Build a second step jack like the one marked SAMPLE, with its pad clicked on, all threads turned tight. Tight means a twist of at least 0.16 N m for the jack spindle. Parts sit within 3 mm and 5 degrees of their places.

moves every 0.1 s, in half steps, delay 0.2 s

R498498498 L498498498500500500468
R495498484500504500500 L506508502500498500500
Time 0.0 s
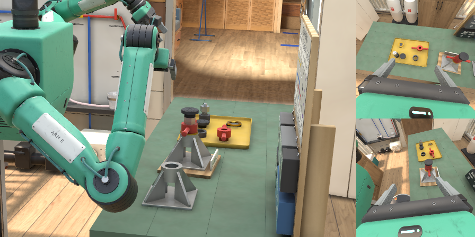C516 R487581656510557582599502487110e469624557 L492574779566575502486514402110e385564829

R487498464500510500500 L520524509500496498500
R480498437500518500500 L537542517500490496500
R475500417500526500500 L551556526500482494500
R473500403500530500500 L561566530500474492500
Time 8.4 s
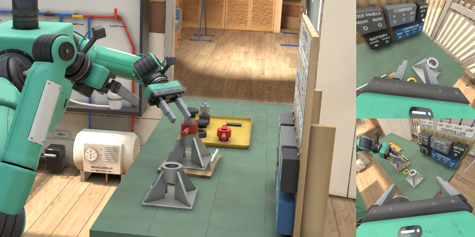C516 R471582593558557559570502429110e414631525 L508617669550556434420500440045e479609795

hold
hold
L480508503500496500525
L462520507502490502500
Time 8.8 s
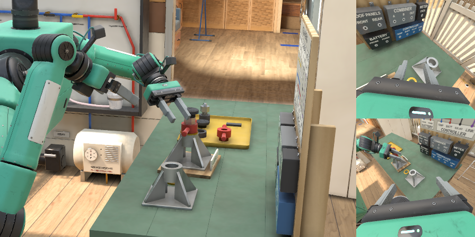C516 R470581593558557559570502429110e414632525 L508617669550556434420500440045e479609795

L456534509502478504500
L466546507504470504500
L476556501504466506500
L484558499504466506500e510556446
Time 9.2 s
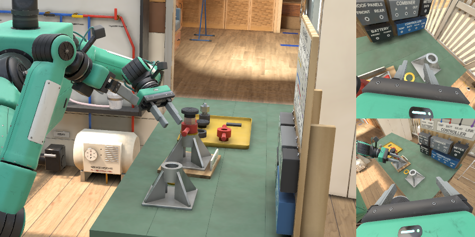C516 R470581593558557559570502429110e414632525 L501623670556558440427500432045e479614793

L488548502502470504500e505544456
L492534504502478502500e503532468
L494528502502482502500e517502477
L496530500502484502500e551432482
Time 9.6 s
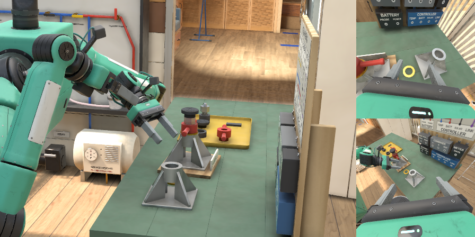C516 R470581593558557559570502429110e414631525 L499634670565561455444499417070e480625783

L502538500502478504500e579376471
L510548504504472504500e576386450
L512554504504468504500e552442444
L512554504504468506500e526496445
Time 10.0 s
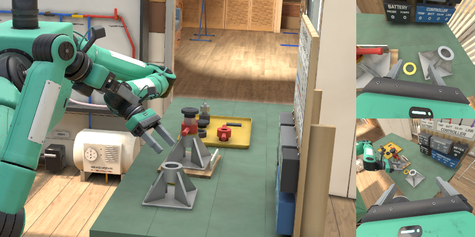C516 R470581593558557559570502429110e414631525 L499641670570563466457499410070e489614777

L510546504502472506500e513512456
L508534504502480504500e509508468
L506518502502488502500e507502482
hold
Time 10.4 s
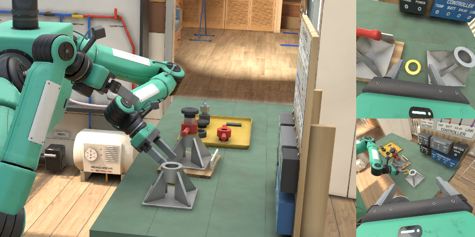C516 R470581593558557559570502429110e414631524 L502652670573566483477500403070e497608766

hold
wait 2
L500500502
L508514502e504488500
L516530501e504488500
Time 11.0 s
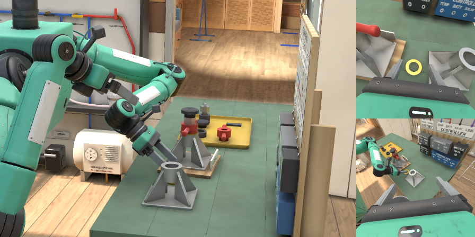C516 R470581593558557559570502429110e414632525 L503654670573567486481500402070e497609764

L516536501e506486496
L512536500e510478488
L508530500e514470486
L502522500e513474484
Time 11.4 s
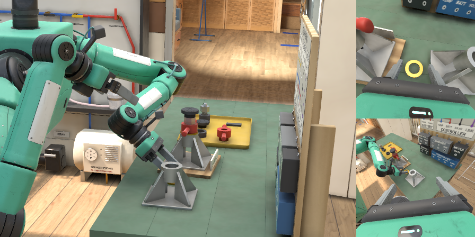C516 R470581593558557559570502429110e414632525 L505659670573567486481500402070e498607763

L498514502e508482490
Le504490496
hold
hold
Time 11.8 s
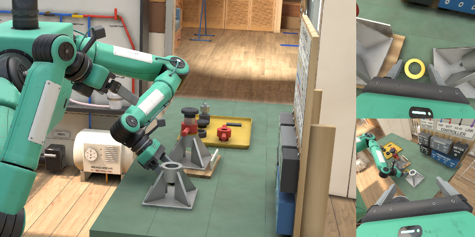C516 R470581593558557559570502429110e414631525 L507665670573567486481500402070e501602760

L498500502500500500475
hold
hold
hold
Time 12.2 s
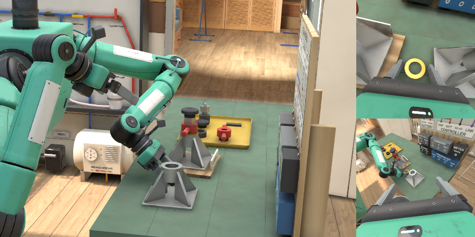C516 R470581593558557559570502429110e414632525 L507665670573567486481500402064e501601760

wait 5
L498498504
hold
hold
hold
L498476502e504484502
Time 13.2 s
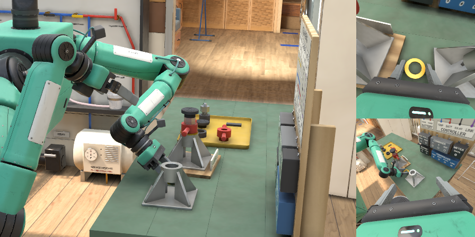C516 R470581593558557559570502429110e414632525 L506665670573567486481500402056e501601760

L498450502e508464504
L496422502e508452506
L498404502498498502500e506444510
L506402500494496508500e501442518
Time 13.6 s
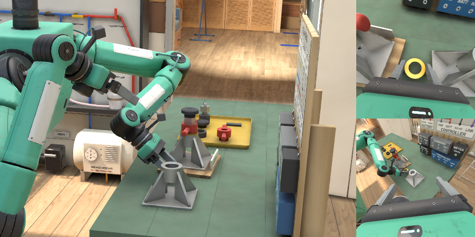C516 R470581593558557559570502429110e414632524 L506658670573567486481500402056e501598760

L514412498490492514500
L516436499483486519500
L512456498481482523500
L508468498479482527500
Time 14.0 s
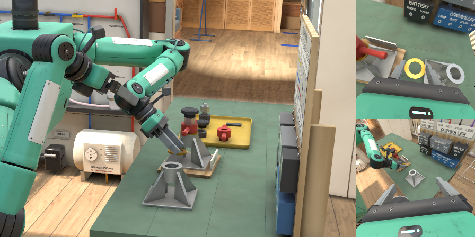C516 R470581593558557559570502429110e414632524 L508639670568571485485494401056e502587764

L508468496479482527500
L508470496479482527500
L510470496477482527500e489498522
Re500500502 L510470498477482525500e491496522
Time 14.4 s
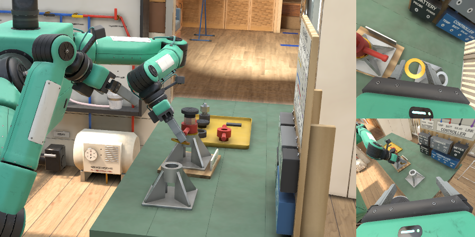C516 R470581593558557559570502429110e414631524 L510632669555582482501478402056e500585769

L510468496479482525500
L508470496479482527500
R502496504500500500468 L510468494479482527500
R516498515504502502500 L510470494479482527500
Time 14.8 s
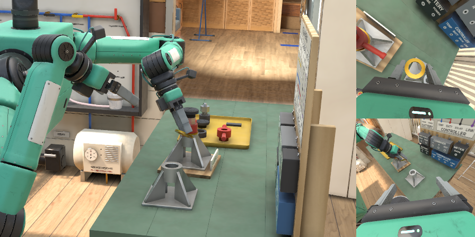C516 R470581593558557559570502429110e414632525 L513626668541588475520465408056e498585773

R531496527508506504500 L512468494479482527500
R543494535516512509500 L512468494477482527500
R549490538522518513500 L512470494477482527500
R551490538526522515500 L512468494479482527500
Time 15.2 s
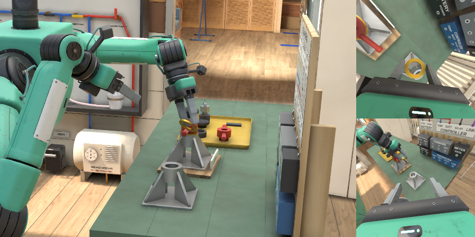C516 R475581597558556560568507427078e415629524 L516620666526590466540458418056e497586776

R553490538528522515500 L512468492479482527500
R553490538528522513500 L514468492479482527500
R553490538528522513500 L514468492479482527500
R553490538528522515500e559504524 L514466492479482525500
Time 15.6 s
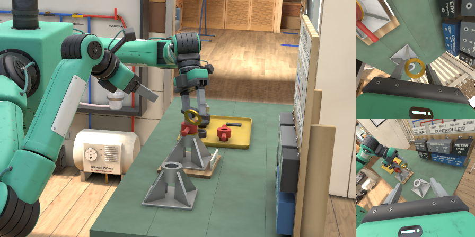C516 R487580604561551561555528421078e421624522 L519613664513588455559457432056e496588777

R553490538528520515500 L514468490479482525500
R553490538526520515500 L514468490477482527500
R553490538526522515500 L514466490477482527500
R551490538528522515500 L516466491479482527500
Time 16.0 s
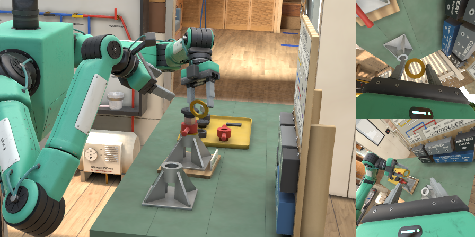C516 R499578612564546561539549422078e433624526 L522607662502582443575461447056e496591778

R551492538528522513500 L516466491479482527500
R551494538526520513500 L516466489479482527500
R551492538526520515500 L516466489479482525500
R549494540528522515500 L516466489477482525500
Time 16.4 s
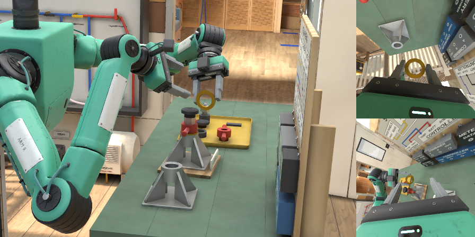C516 R510577620569542559520567429078e445626534 L526600660495572431588471463056e495594778

R549494540528522515500 L516466489477482527500
R547496542526522515500 L516466487479482527500
R545498543526520515500 L516466487479482527500
R539502545526520513500 L517468485479482525500
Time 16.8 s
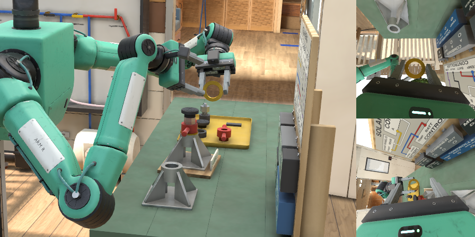C516 R522576628573539556501581442078e456628545 L530593657491559420597485479056e495597777

R531502543524518513500 L515470484481484523500
R519504535518514511500 L507476484485488520500
R509504524512510506500 L502484486490492514500
R500502512506506502500 L498492492494496506500
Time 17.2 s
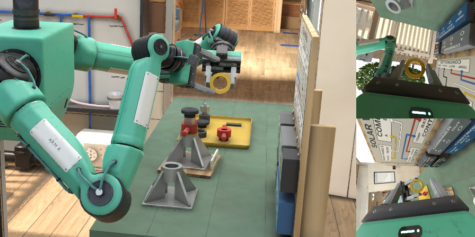C516 R530577637576538553485589458078e465631558 L534587654492546411600502491056e495600775

R498500504
L498496500
L498498500500500500500
R496498500
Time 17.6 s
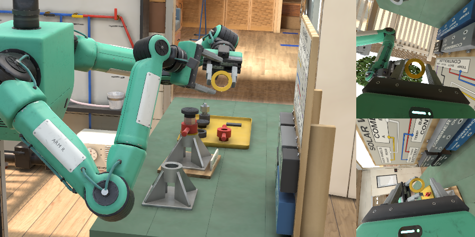C516 R531577640577537551482591462078e467633562 L534585652492542409600506494056e495601775

hold
L496498500
L496498498
L496498498
hold
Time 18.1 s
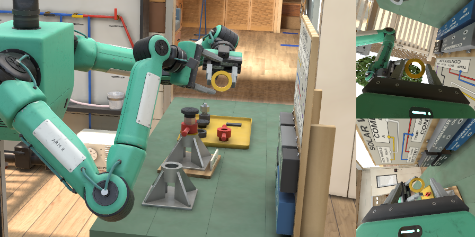C516 R531577640577537551482591462078e467633562 L534585652492542409600506494056e495601775

hold
hold
R510506514
R523516531500498500500
R527520541
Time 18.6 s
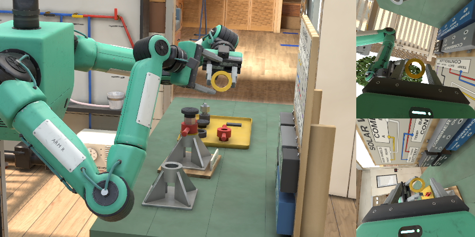C516 R531577640578537551482591462078e467633562 L534585652492542409600506494056e495601774

R521518539
R511516532498500498500
R503510526
R498504514
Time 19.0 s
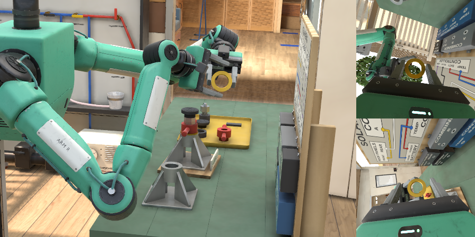C516 R537582648577537552482591462078e469635567 L534585652492542409600506494056e495601774

R498500506
R498500502
hold
R496498500500500500467
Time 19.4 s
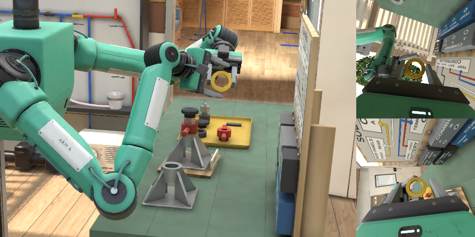C516 R537583650577537552483590461078e469635570 L534585652492542409600506494056e495601774

hold
hold
hold
hold
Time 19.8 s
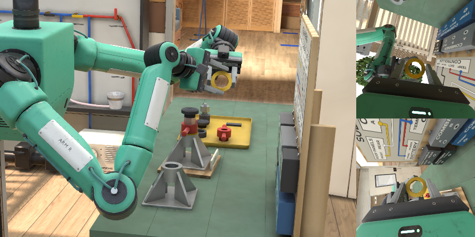C516 R537583651577537552483590461056e469635570 L534585652492542409600506494056e495601774

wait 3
R496498500
hold
hold
R496498500 L498498500500498500521
hold
L498498500500500500500
hold
L498500512
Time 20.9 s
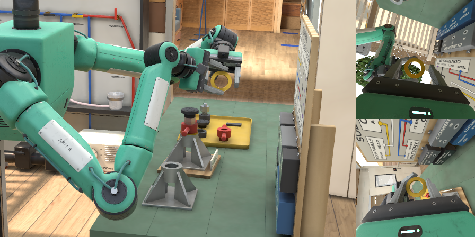C516 R537583651577537552483590461056e469635570 L534585652493542409600506495077e495601775

L497504534
L498510560504500498500
L501516584510500498500
R490504496498498498500 L503522590518502497500
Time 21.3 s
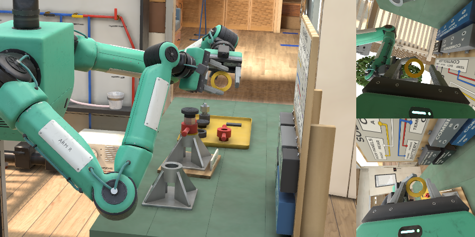C516 R537583650577537552483590461056e469635570 L534586655492542409600506494077e494601777

R479516483496494496500 L505524584526504495500
R469526475490490494500 L506524576534504495494
R465530473482484489500 L504524572538504495500
R463532477476478487500 L504526572538504495500
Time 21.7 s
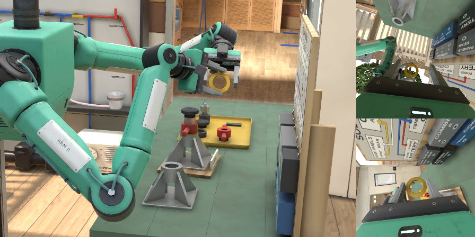C516 R535585650577537553485590459056e467637567 L536591673493553415600504494077e488599787

R463534479474476487500 L506526576536504493500
R463534481476478485500 L508526576536504493500
R463534483476478485500 L508528576538502493500
R463536483474478485500 L508528574538502493500
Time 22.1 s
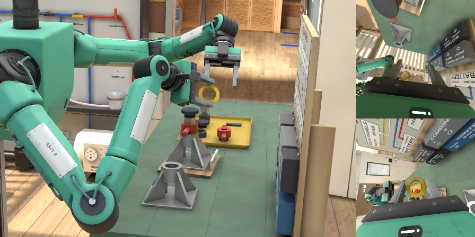C516 R528592644572539557499583445056e458638556 L537596689493573432600502492071e486591793

R463536483474476485500 L506530574536504495500
R462536485476476485500 L508532574536504495500
R462536485476478485500 L508530572538504493500
R462536485474478485500 L508530572538504493500
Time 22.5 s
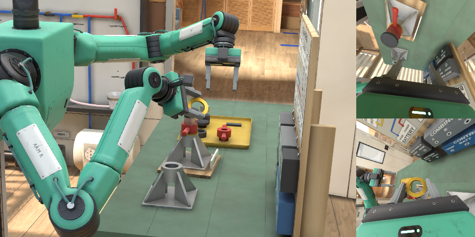C516 R520600641567542561518571432056e448637545 L539603705496589455599500490071e484586796

R462538485474478485500 L508532572536502493500
R464538485476476487500 L508534572536502493500
R464538485476476487500 L508534572536504493500
R464538485476478485500 L508534572538504495500
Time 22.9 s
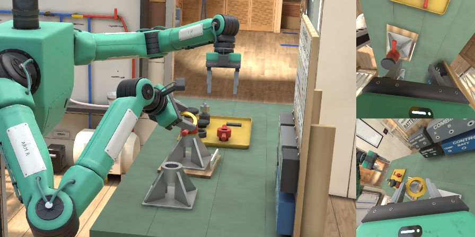C516 R513608638562546564537555425056e439634536 L542610720500598480599498487071e482583798

R464538487474478485500 L508536570538504495500
R464540487474478485500 L508536568536504493500
R466540487476478485500 L508538568536504493500
R466542489476476485500 L506540566536502493500
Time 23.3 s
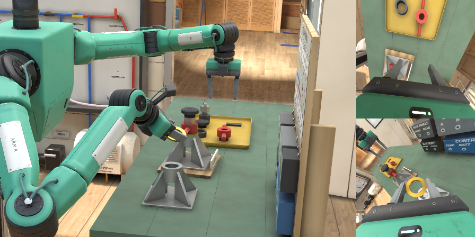C516 R506617634556551565554536424056e430630529 L544618736503600507599498484071e481582800

R468542489474476485500 L506540562536502493500e498500502
R472542487476478485500 L506542560536504493500
R474542489476480487500 L506544560538504493500
R480536493480482489500 L506548556538504493500
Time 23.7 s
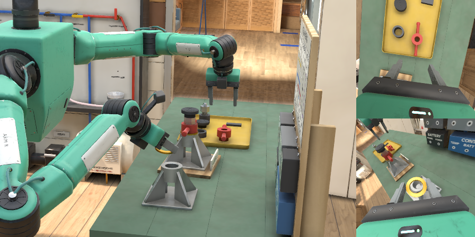C516 R499626632551557564570516430056e422626523 L546627750509594532598497481071e479582801

R488528496486486492500 L506550552536504493500
R494516498492492496500 L505548546534504495500
R496506500496498498500 L503548542534502495500
L503542532530502495500e510510488
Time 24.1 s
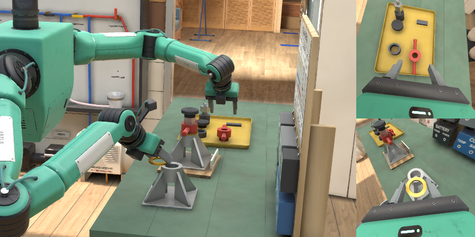C516 R495634630548562562579500438056e419624521 L548637762515581556597498478071e479585801

Re504496500 L501530522522502495500e512502486
L500516512512502496500e510498488
hold
hold
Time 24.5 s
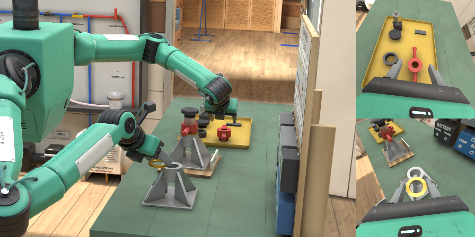C516 R495635630548563561579498439056e419623521 L549647769518567572597500476071e481587799

hold
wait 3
R498498500 L500498500
hold
hold
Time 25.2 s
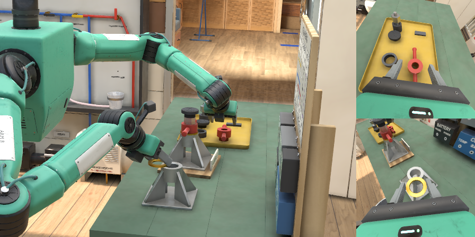C516 R495635630548562561579498439056e419623521 L549648769519566573597500475071e482587799

hold
R509500516
R523504533
R533506545 L498498502
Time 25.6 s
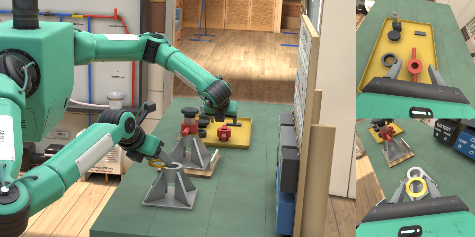C516 R495635630548562561579498439056e419623521 L549648769519566573597500475071e482587799

R535506545
R525510535
R511512520
R504514508
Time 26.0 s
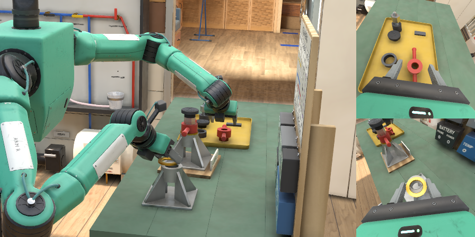C516 R503636639548563561580499439056e429631529 L550648770519566573597500475071e482587799

R500512504500500500522
R498508500
R498502500
hold
